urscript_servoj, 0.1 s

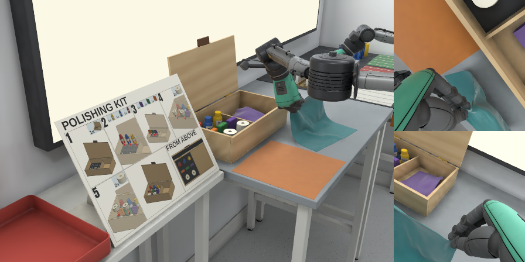R joints 43 66 -33 108 73 -59 30, 537 -253 934, -3 34 -94, 99 11 1, 0, tips 15 44 125, 24 50 125, 6 51 126, -10 43 56, -22 42 51. L joints 96 19 -93 64 119 -85 136, 538 -29 932, -17 -85 -50, 29 -53 80, 0, tips 15 -42 124, 24 -49 125, 6 -49 126, -10 -43 56, -22 -42 51. Torso joints 235. Base. Camera 36 1218 1439, 53 -74 -42, -81 -58 0
servoj([0.7571, 1.1572, -0.5718, 1.8895, 1.2817, -1.0308, 0.5304]) # right
rq_move(255) # right
set_thumb([0.015, 0.044, 0.125]) # right
set_index([0.024, 0.050, 0.125]) # right
set_middle([0.006, 0.051, 0.126]) # right
set_ring([-0.010, 0.043, 0.056]) # right
set_little([-0.022, 0.042, 0.051]) # right
servoj([1.6728, 0.3392, -1.6227, 1.1184, 2.0705, -1.4759, 2.3791]) # left
rq_move(255) # left
set_thumb([0.015, -0.042, 0.124]) # left
set_index([0.024, -0.049, 0.125]) # left
set_middle([0.006, -0.049, 0.126]) # left
set_ring([-0.010, -0.043, 0.056]) # left
set_little([-0.022, -0.042, 0.051]) # left
set_torso([0.235])
set_base([0.000, 0.000, 0.0000])

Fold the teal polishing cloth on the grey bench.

servoj([0.7682, 1.1204, -0.5888, 1.8540, 1.2464, -1.0293, 0.5371]) # right
set_thumb([0.016, 0.056, 0.121]) # right
set_index([0.022, 0.043, 0.123]) # right
set_middle([0.006, 0.044, 0.123]) # right
set_little([-0.021, 0.042, 0.050]) # right
servoj([1.6571, 0.3033, -1.6229, 1.0438, 2.0630, -1.4821, 2.3423]) # left
set_thumb([0.016, -0.051, 0.121]) # left
set_index([0.022, -0.044, 0.124]) # left
set_middle([0.006, -0.045, 0.123]) # left
set_little([-0.021, -0.041, 0.051]) # left
set_base([0.000, 0.000, 0.0002])
